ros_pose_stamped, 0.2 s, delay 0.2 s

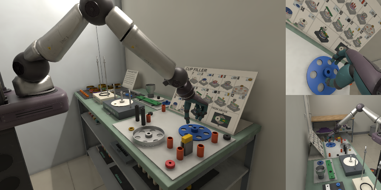R 560 -407 72, 0 1 -100, 98 -22 0, 50, tips 15 14 124, 24 79 125, 6 80 125, -10 40 66, -21 39 60. Base. Camera -37 -737 382, 64 71 -28, 73 -68 -5
pose: {position: {x: 0.5601, y: -0.4073, z: 0.0718}, orientation: {x: -0.781, y: -0.624, z: -0.001, w: 0.002}}
gripper: {position: 0.0500}
thumb: {thumb_x: 0.0149, thumb_y: 0.0144, thumb_z: 0.1244}
index: {index_x: 0.0243, index_y: 0.0791, index_z: 0.1251}
middle: {middle_x: 0.0060, middle_y: 0.0797, middle_z: 0.1252}
ring: {ring_x: -0.0099, ring_y: 0.0400, ring_z: 0.0656}
little: {little_x: -0.0213, little_y: 0.0388, little_z: 0.0596}
base: {forward: 0.0000, left: 0.0000, turn_left: 0.000}

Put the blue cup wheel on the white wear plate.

pose: {position: {x: 0.5606, y: -0.4165, z: 0.0508}, orientation: {x: -0.783, y: -0.622, z: -0.002, w: 0.000}}
gripper: {position: 0.0503}
thumb: {thumb_x: 0.0150, thumb_y: 0.0144, thumb_z: 0.1244}
index: {index_x: 0.0242, index_y: 0.0792, index_z: 0.1251}
middle: {middle_x: 0.0059, middle_y: 0.0797, middle_z: 0.1251}
ring: {ring_x: -0.0099, ring_y: 0.0400, ring_z: 0.0652}
little: {little_x: -0.0210, little_y: 0.0389, little_z: 0.0587}
base: {forward: 0.0000, left: 0.0001, turn_left: 0.000}
